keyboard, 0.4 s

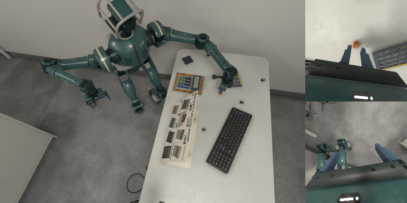R -465 947 503, 0 100 0, -88 0 -48, 110. L 379 1084 626, -1 100 0, 55 0 83, 28. Base. Camera 1134, -11 88 46, 99 12 0

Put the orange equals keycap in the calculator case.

L> f7
